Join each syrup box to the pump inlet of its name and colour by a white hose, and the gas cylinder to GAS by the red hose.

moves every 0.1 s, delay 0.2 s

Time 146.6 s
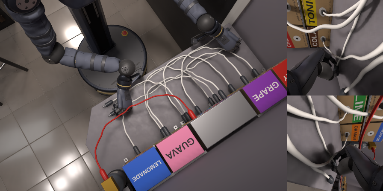C578 R468774289441571461550494414005t513532625i515561627m506543574r490541566l479539559e405736344 L608775372563570532450505587006t513468625i515438625m506457574r490459566l478461560e516734439

Rm500500497r500500497 Lt505476491i504522491m500500497r500500497
R499501502m500500497r500500497l501501498 L500500501t505475490i504523490m500500497l501500497
R498492506m500500497l501501498 L496490504i504524490m500500497r500500497l501500497
R496480511i506471487m500500497r500500497l501501498 L492477508t504479492i503521492m500500497r500500497
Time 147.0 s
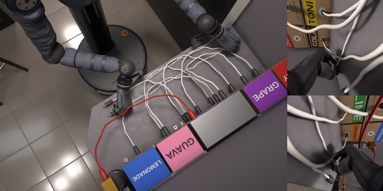C578 R468774289441571461550494414003t513534624i515560626m506543570r490541562l479540556e405736344 L608775372563570532450505587003t513466624i516439625m506457572r490459564l479460558e516734439

R492470518500498501500t504520493i504478491m500500497l500500498 L489463513500501500500t503487496i501514496m500500497l500500498
R489465525500496502500t503513496i502484495m500500497r500501497l500500498 L487456518t503490497i498511496m500500497r500500497l500500498e503495527
R487465529501495502500t503515495i503483494m500500497l500500498 L485454521500502500500t503489497i502512496m500500497l500500498
R487466528501494503500t503518494i503480493r500501498l500501498e486501518 L485455523501503500500t502486495i502515494m500500497r500499497l500499498
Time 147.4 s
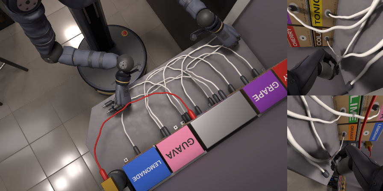C578 R466765295441570460552495415003t513533625i515559626m507544566r490541559l479540554e401736347 L604763376563571532451505587003t513466624i515439625m506457568r490460561l479461555e516733448

R490465522501491504500t503521493i504478491m500501498e489501515 L481461527501504500500t502483494i503517494m500500497l500499498
R494464513501489505500t503523492i505475490r499501499e493500504 L475467529501506500500t502480493i503519493r500499498
R501467499501487506500t503525490i505473488e501501500 L470471517503510499500t502478491i504522491m500499498r500499499l500499499
R508473486501486506500t503528489i505471487m500501499r499501499e507500495 L467473499504514499500t503476490i505524490r500499499l500499499
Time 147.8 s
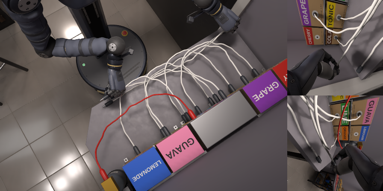C578 R461750305444569454562499422004t514533625i515559626m507544564r490542557l478541552e396736351 L596746386565570529456505590004t514466624i515439625m507456565r490459557l478460552e515729463

R512477477501486506500r500501499 L470477479504515499500m500499499
R514479473501485506500i505471487 L476480464504515499500r499499499
R514480473502485506500t505527489 L479481457504515500500t503480493i504521492
R514479474502485506500 L478481457503516500500t502482494i503519493
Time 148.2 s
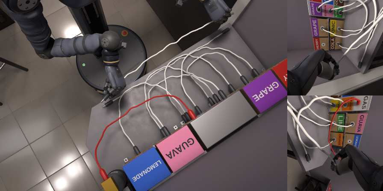C578 R465737299448564443577506436004t512533624i517559626m507545563r490543556l478541551e399735345 L583734383571568518475501597003t514465624i515439625m507455563r490458556l478459551e520726466

R513479476501485506500 L478481459503516499500t502485495i503516494
R512480477501485505500 L478483460503516499500t502482494i503519493
R511483478502485505500t507527489 L479488461503517500500t502484494i503516494
R509487479502485506500 L480494463504518500500t501487496i502514496
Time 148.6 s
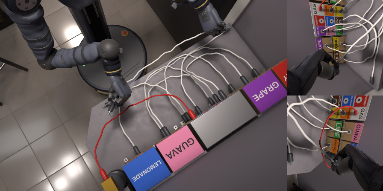C578 R471729287456561434588515456004t511533624i516559626m507545563r490543556l478541551e403732333 L574726363575566505498495600004t514466624i515439625m507455563r490457556l478458551e530726453

R507492482501485506500 L481500467504518499500t502484495i503516494
R506494485501485505500 L482504470503518499500t502482494i503519493
R505495486502485505500 L483506472503518499500t503479492i504521491e508498484
R505497486502485506500 L483506472504518499500t503477491i504523490e508497483
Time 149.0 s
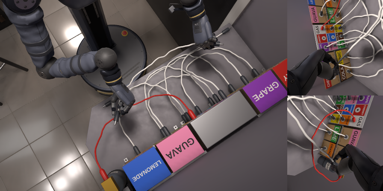C578 R476724278467559426594524477004t512533624i516559626m507545563r490543556l478541551e403728324 L565724347575565489524489596004t513466624i516439625m507455563r490457556l478458551e536725444

R504499486501485506500 L483506472504518500500t503476490i504524489
R504499486501485506500 L484506471503517500500t504478492i503521491
R503500487502485506500 L483507472504517500500t505476491i501523490
R503500487502485505500 L483507471504518499500t507480493i498521491
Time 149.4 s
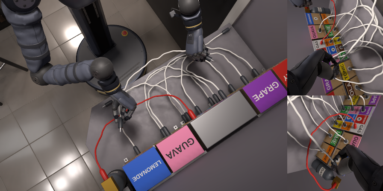C578 R478722272479558421594533499004t512533624i516559626m507545563r490543556l478541551e400724316 L558727334570566473549483586002t511465623i520440625m507455563r490457556l478458551e540723436

R504502486502485505500 L486508469503518499500t509478491i498523489
R505502485501485506500 L489511466503517500500
R505504483501485506500t507527489 L496518462503515500500t510476490i504523490
R507506482502485506500 L504524460503512500500t507475490
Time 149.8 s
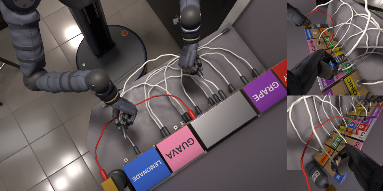C578 R481723266492559420589541521004t512533624i516559626m507545563r490543556l478541551e397719310 L551731320563567459569477569003t511466624i516440625m507455563r490457556l478458551e544720425

R509510480502486505500 L508525462502509500500
R510513478501488504500 L510523467501507500500t506477491i495523489e495496473
R509514480501491503500 L509519474500505500500t509479492i492524488e495497478
R508511485501493503500 L507514482500503500500t512480492i495525488
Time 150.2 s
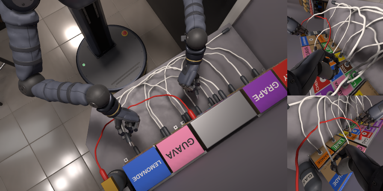C578 R485726257504560420578547540004t515533625i516559626m507545563r490543556l478541551e397714304 L553741303555568452579474556000t511462623i528442625m507455563r490457556l478458551e544717412

R505506492 L504508491t513477491i502523490
Lt510479492i501520492
Lt504486495i501512496m500499499r500499499
Rt503527489 Lt498489496i501509497
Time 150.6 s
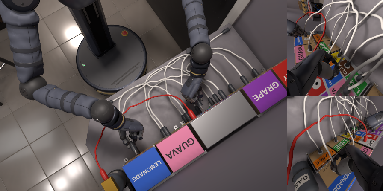C578 R488731252509561422573550547004t515533625i516559626m507545563r490543556l478541551e399713302 L555746296553569451581474552004t518466624i515440625m507455563r490457556l478458551e543715407

Lt497489497
Lt497490497
Li502511496
hold
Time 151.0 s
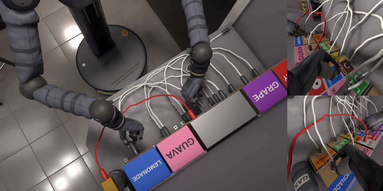C578 R488730252509561421573550547004t515533625i516559626m507545563r490543556l478541551e399713302 L555746296553568450581474552005t518466624i515439625m507454562r490457555l478458551e543716408

hold
hold
L500500499t499489497
L501500499
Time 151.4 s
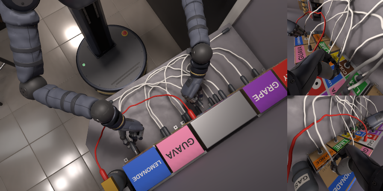C578 R488730252509561421573550547004t515533624i516559626m507545563r490543556l478541551e399713302 L555746296553568450581474552005t517466624i516439625m507454562r490457555l478458551e543716408

L501500499
L501500499
Rt502527489 L500500498
L500500498t499489497i502511497
